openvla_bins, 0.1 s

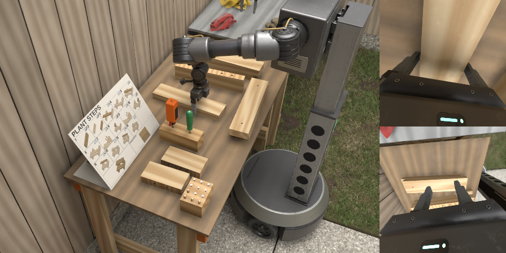R 303 -605 2088, 0 72 70, 96 19 -20, 55. L 48 -107 1997, 0 72 70, 46 -62 63, 107. Base. Camera 1338, 0 -72 -70

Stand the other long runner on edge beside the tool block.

128 128 128 128 128 128 127 128 128 128 128 128 128 248 128 128 128
